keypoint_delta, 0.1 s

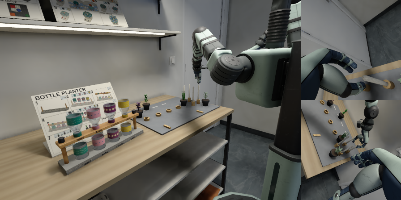R 654 85 1065, 0 100 1, -91 -1 42, 81, tips 13 -10 103, 18 89 104, 3 90 105, -11 90 102. L 376 226 1231, 0 100 0, -35 0 -94, 30, tips 13 -18 104, 20 -60 106, 5 -60 105, -9 -34 56. Base. Camera 1218, -2 28 96, 100 5 0

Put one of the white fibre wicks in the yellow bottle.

R500500500 L500515500503501508497501492t500496500i500506500m500505500r501500500 B500500500
